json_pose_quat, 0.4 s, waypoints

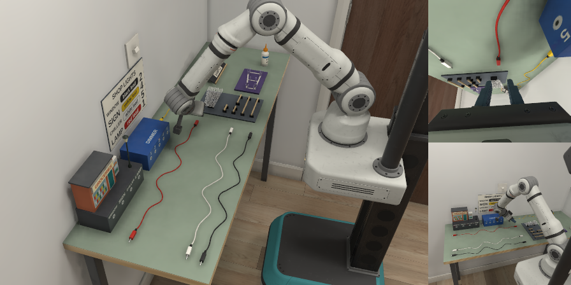R 585 4 83, -1 -73 -68, 100 -1 0, 31. Camera 233 1211 971, 17 -75 -64, -97 -23 1
{"arm": {"position": [0.585, 0.004, 0.083], "rotation": [0.282, 0.652, 0.644, -0.283], "gripper": 0.031}}

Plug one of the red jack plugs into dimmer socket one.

{"arm": {"position": [0.585, -0.020, 0.026], "rotation": [0.283, 0.649, 0.647, -0.282]}}
